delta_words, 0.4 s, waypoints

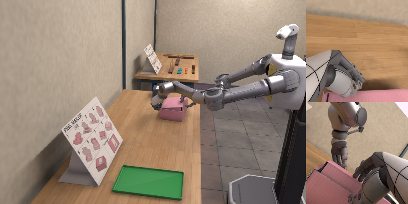R 244 685 1782, -60 78 18, -74 -63 22, 39, tips 14 23 134, 25 78 135, 6 79 135, -12 79 131. L 72 713 1798, 38 69 61, 91 -41 -9, 0, tips 19 -51 131, 27 -57 136, 6 -49 132, -11 -54 130. Base. Camera 784, 1 36 93, 100 -3 0

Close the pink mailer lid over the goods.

R right 6 down 19 near 1 tipnear 4 tipright 14 close 3t500499500i500498500m500497500r500499500 L right 0 tipaway 0t499505501i499502500m500495502r499498501 B500500500
